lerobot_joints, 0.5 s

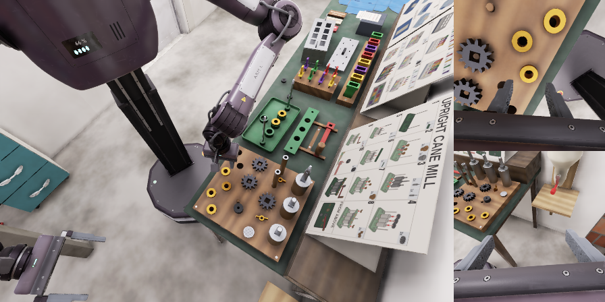R joints 54 87 -93 106 -9 23 55, 462 -285 213, 47 67 -57, 82 -57 0, 110. L joints 49 43 -90 104 -68 -35 100, 334 148 62, 0 0 -100, -70 -71 0, 49. Torso joints 831. Base. Camera 680 18 766, -47 20 -86, 53 84 -9
{"right_j1.pos": 54.3, "right_j2.pos": 86.6, "right_j3.pos": -93.2, "right_j4.pos": 106.0, "right_j5.pos": -9.3, "right_j6.pos": 23.2, "right_j7.pos": 54.9, "right_grip.pos": 100, "left_j1.pos": 49.4, "left_j2.pos": 43.1, "left_j3.pos": -89.6, "left_j4.pos": 104.4, "left_j5.pos": -67.6, "left_j6.pos": -34.7, "left_j7.pos": 99.5, "left_grip.pos": 44, "t1.pos": 831.3, "forward.pos": 0.0, "left.pos": 0.0, "turn_left.pos": 0.0}

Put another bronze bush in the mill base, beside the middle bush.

{"right_j1.pos": 54.3, "right_j2.pos": 86.6, "right_j3.pos": -93.2, "right_j4.pos": 105.9, "right_j5.pos": -9.3, "right_j6.pos": 23.2, "right_j7.pos": 54.9, "right_grip.pos": 100, "left_j1.pos": 48.3, "left_j2.pos": 41.1, "left_j3.pos": -90.2, "left_j4.pos": 100.7, "left_j5.pos": -65.1, "left_j6.pos": -35.1, "left_j7.pos": 97.0, "left_grip.pos": 44, "t1.pos": 831.3, "forward.pos": 0.1, "left.pos": -0.1, "turn_left.pos": 0.0}
